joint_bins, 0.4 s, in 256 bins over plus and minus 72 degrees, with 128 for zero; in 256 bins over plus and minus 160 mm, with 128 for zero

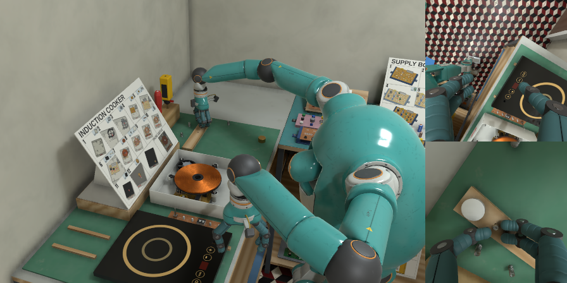R joints 77 73 -82 46 -72 76 47, 518 -565 19, -2 4 -100, -51 86 5, 14, tips 0 -16 130, 12 15 131, -12 14 130. L joints 87 94 -58 129 -72 92 68, 341 292 198, -1 0 -100, 98 18 -1, 78, tips 0 48 146, 12 -47 147, -12 -47 147. Torso joints 469. Base. Camera 366 1004 976, 5 -83 -55, -100 -7 1

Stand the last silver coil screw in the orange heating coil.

128 128 128 129 128 128 128 9 128 133 128 128 124 128 128 124 128 128 128 128 128 128 128 128 158 128 128 128 128 128 128 128 128 128 128 128 128 128
